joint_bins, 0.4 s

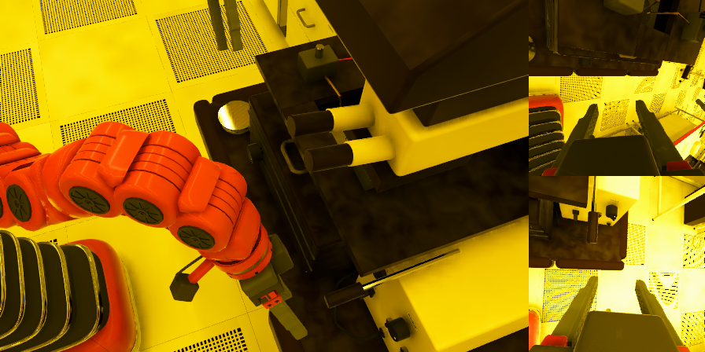R joints -10 19 37 15 34 -34 -34, 623 -537 355, 31 -32 -89, -5 -95 32, 52. L joints 23 30 -16 4 -143 33 -148, 698 -33 376, -4 -60 -80, 26 -78 58, 52. Torso joints 839. Camera 522 -705 995, 19 51 -84, 94 -34 0

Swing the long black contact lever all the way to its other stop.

207 110 107 147 208 147 163 153 147 101 125 152 119 129 140 140 128
